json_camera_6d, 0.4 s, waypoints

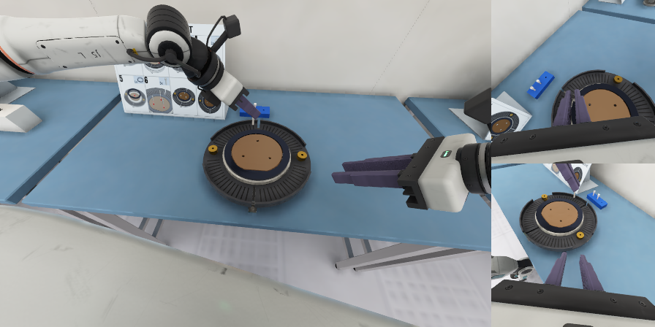R 219 20 362, -42 8 91, 76 -51 40, 33. L 22 -147 466, 54 18 82, 55 66 -50, 9. Camera 413, 0 -61 -79
{"right": {"position": [0.219, 0.020, 0.362], "rotation": [-0.491, -0.857, -0.154, 0.764, -0.509, 0.396], "gripper": 0.033}, "left": {"position": [0.022, -0.147, 0.466], "rotation": [0.637, -0.726, -0.258, 0.552, 0.664, -0.505], "gripper": 0.009}}

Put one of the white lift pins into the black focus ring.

{"right": {"position": [0.219, 0.019, 0.361], "rotation": [-0.492, -0.857, -0.153, 0.765, -0.509, 0.395], "gripper": 0.033}, "left": {"position": [-0.003, -0.078, 0.410], "rotation": [0.686, -0.660, -0.307, 0.436, 0.710, -0.553], "gripper": 0.000}}
